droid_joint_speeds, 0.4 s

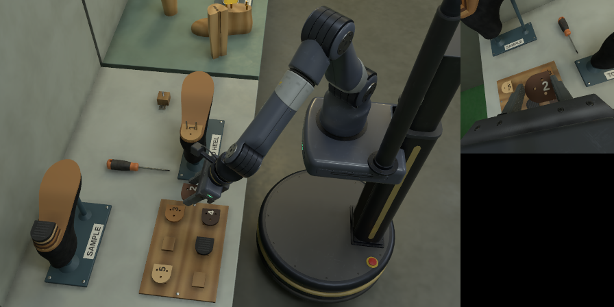R joints -54 39 83 -45 45 -94, 475 381 1002, 61 -3 -79, -5 -100 0, 55. Torso joints 526. Base. Camera 291 1036 2067, 7 -60 -80, -99 -13 0

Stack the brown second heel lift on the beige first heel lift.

[0.39, -0.50, 0.38, 0.19, -0.21, -0.59, 0.61, 0.000, 0.000, 0.000, 0.000]
